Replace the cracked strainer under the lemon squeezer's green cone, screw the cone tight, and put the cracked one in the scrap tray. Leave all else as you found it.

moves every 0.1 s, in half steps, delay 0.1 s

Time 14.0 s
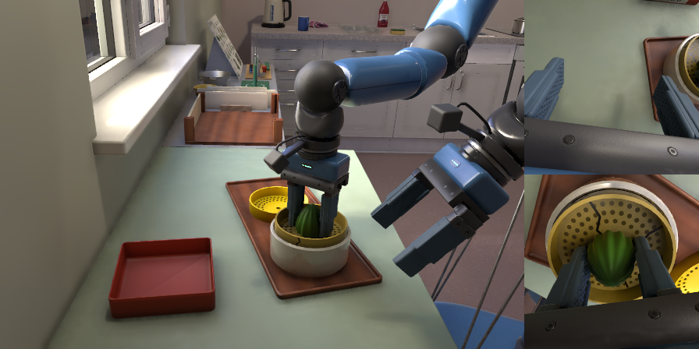C524 R524598411500600500419500558047e583534464 L541576367433575499498500600094e649556402

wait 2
R501504501500484500500
R503508503500464500500
R503508503500434500500
R503508503500408500500
R503508503500396500500
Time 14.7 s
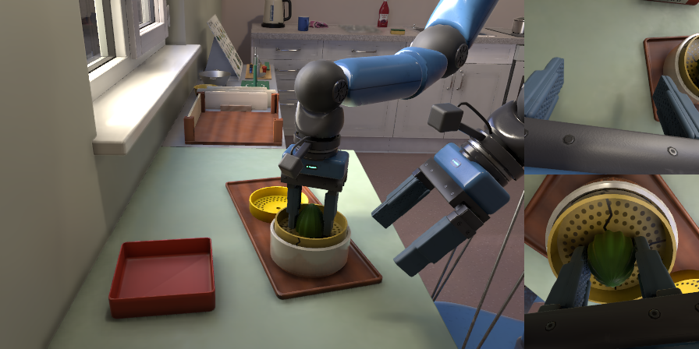C524 R524598411500600500403500525047e583534464 L541576367433574499498500600094e649556402

R503508503500392500500
R503508503500392500500
R503508503500392500500
R503508503500392500500
R501508501500394500500
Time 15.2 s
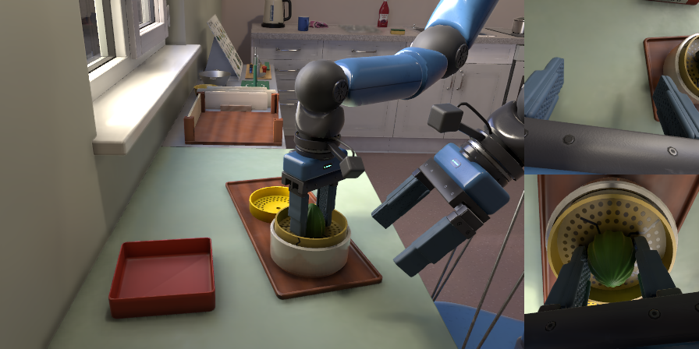C524 R524598411500600500428500431047e583534464 L541576367433574499498500600094e649556402

R501508501500394500500
R501508501500392500500
R501508501500392500500
R501508501500392500500
R501508501500392500500
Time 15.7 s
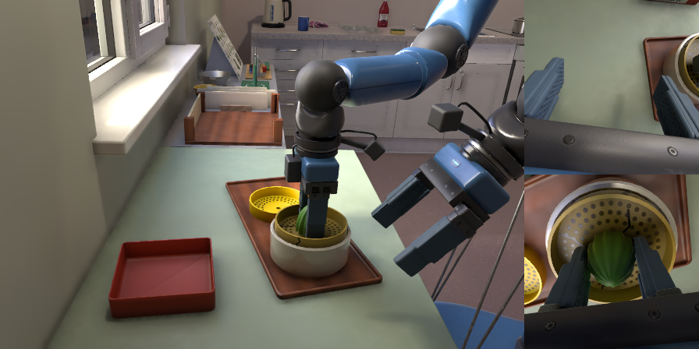C524 R524598411500600500521500402047e584534464 L541576367433574499498500600094e649556402

R501508501500392500500
R501508501500392500500
R501508501500394500500
R501508501500394500500
R501508501500392500500
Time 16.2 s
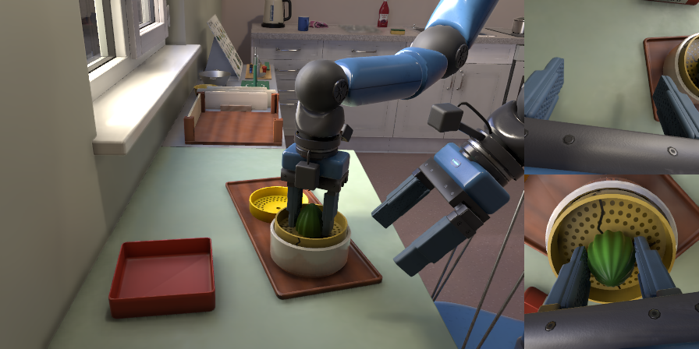C524 R524598411500600500594500466047e584535464 L541576367433574499498500600094e649556402

R501508501500392500500
R501508501500394500500
R501508501500392500500
R501508501500392500500
R501508501500392500500
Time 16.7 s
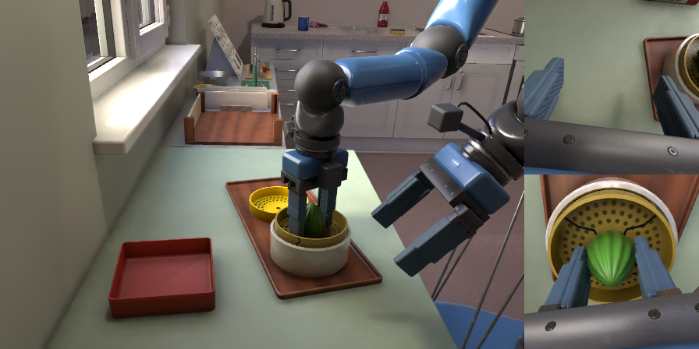C524 R524598411500600500578500562047e583534464 L541576367433574499498500600094e649556402

R501508501500392500500
R503506500500394500500
R503506500500394500500
R503504500500392500500
R501502501500400500510
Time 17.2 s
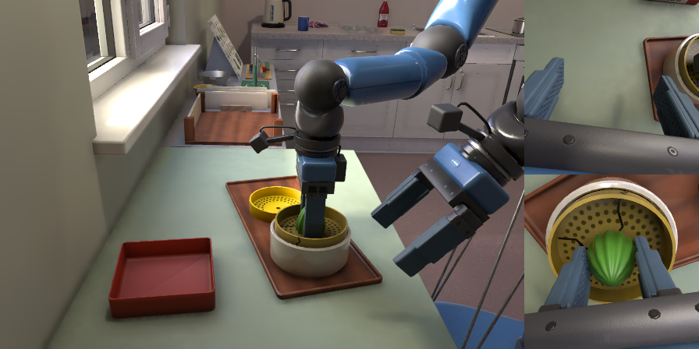C524 R524598411500600500488500599047e583534464 L541576367433575499498500600094e649556402

R501502501500438500508
R501502501500478500500
hold
hold
hold
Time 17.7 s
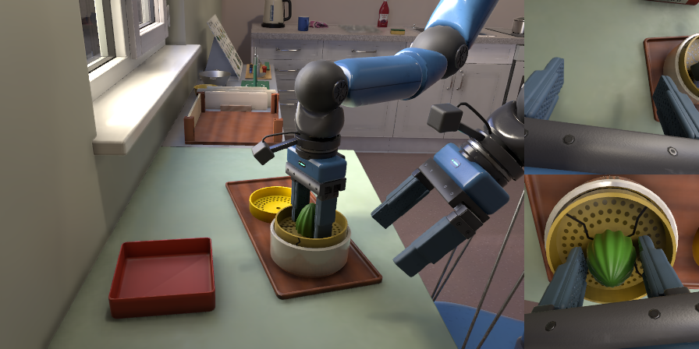C524 R524598411500600500452500588055e584535464 L541576367433575499498500600094e649556402

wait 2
R499500499500546500500
R499498499500592500500
R500496500500608500500
R501498501500608500500
R500500500500608500500
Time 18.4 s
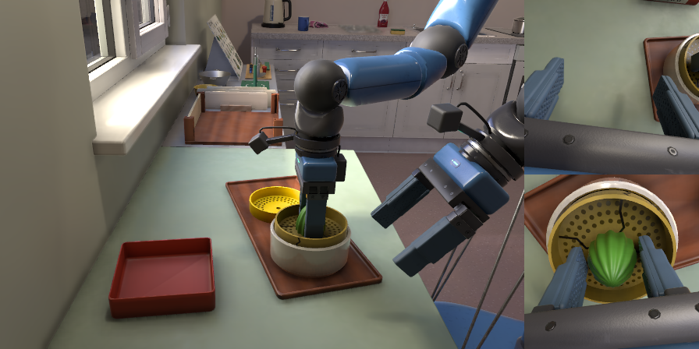C524 R523598411500600500506500600055e583534464 L541576367433575499498500600094e649556402

R500500500500608500500
R500498500500608500500
R500500500500608500500
R500500500500608500500
R501500499500608500500
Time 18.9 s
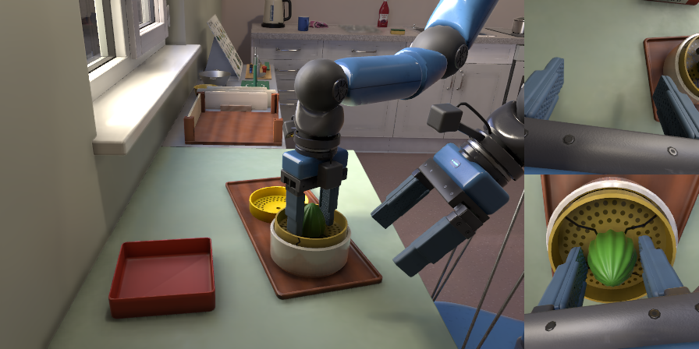C524 R523598411500600500589500546055e584535464 L541576367433575499498500600094e649556402

R501498499500610500500
R501500501500610500500
R501500501500608500500
R500500500500608500500
R500498500500608500500
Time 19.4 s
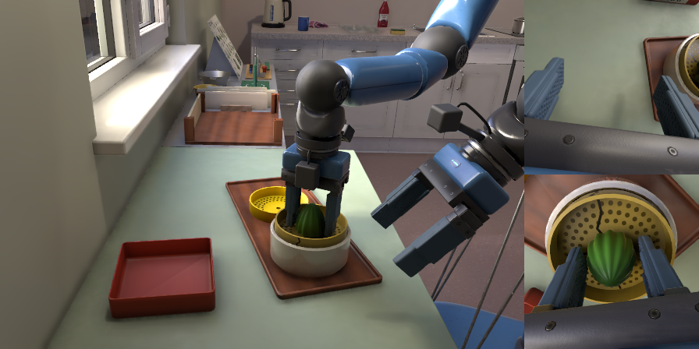C524 R524598411500600500584500446055e584535464 L541576367433575499498500600094e649556402

R500498500499608499500
R500500500499608499500
R500500500500608500500
R500500500500608500500
R500500500500608500500
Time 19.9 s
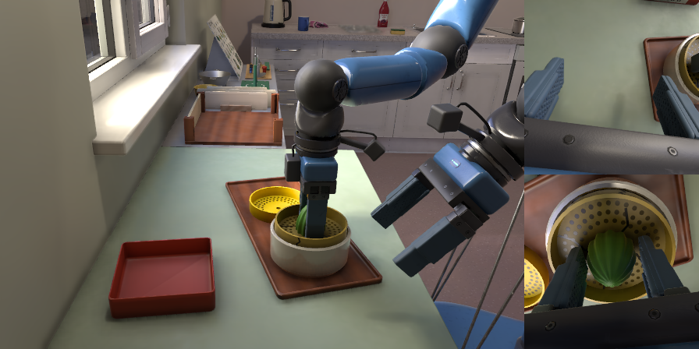C524 R524598411500600500496500400055e584535464 L541576367433575499498500600094e649556402

R500500500500610500500
R500498500500610500500
R500498500500608500500
R500500500500608500500
R500500500500608500500
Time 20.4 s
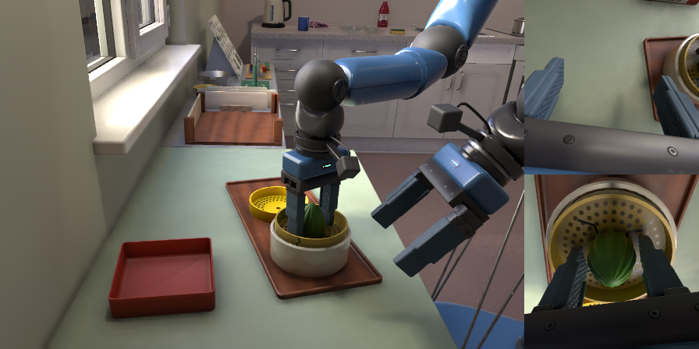C524 R524598411500600500412500453055e583534464 L541576367433575499498500600094e649556402

R500500500500608500500
R500500500500608500500
R501500501500602500500
R501498501500562500500
R500498500500520500500
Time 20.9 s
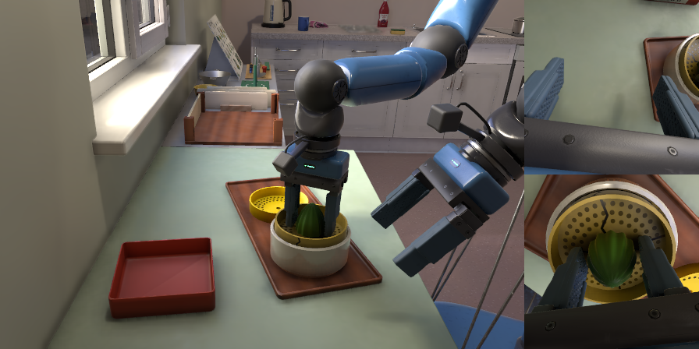C524 R524598411500600500414500551055e583534464 L541576367433575499498500600094e649556402

hold
R500500500500500500482
hold
hold
hold
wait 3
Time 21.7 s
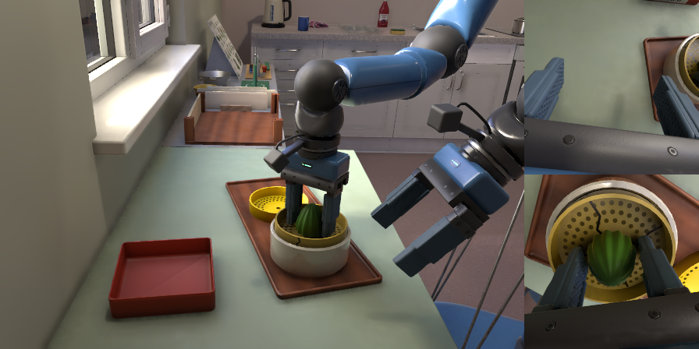C524 R524598411500600500419500558055e583534464 L541576367433575499498500600094e649556402

hold
hold
hold
R501504501500484500500
R501508501500464500500
R501508501500434500500
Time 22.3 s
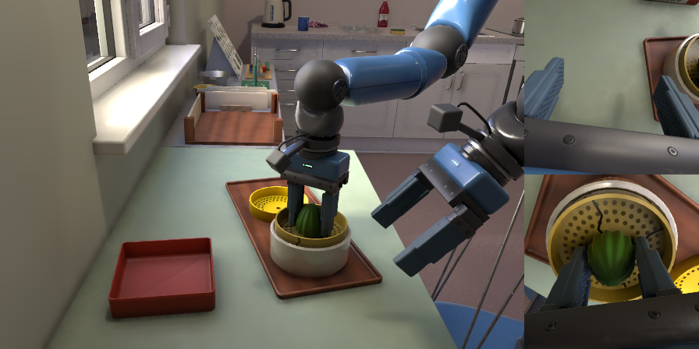C524 R524598411500600500414500551047e583534464 L541576367433574499498500600094e649556402

R501508501500408500500
R501508501500396500500
R501508501500394500500
R501508501500392500500
R501508501500392500500
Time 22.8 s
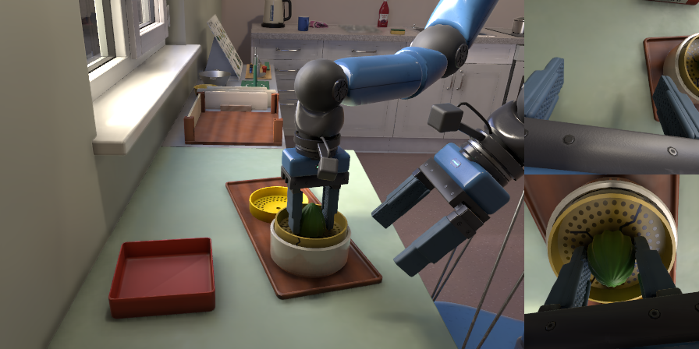C524 R524598411500600500406500466047e583534464 L541576367433574499498500600094e649556402

R501508501500392500500
R501508501500392500500
R501508501500394500500
R501508501500394500500
R501508501500392500500
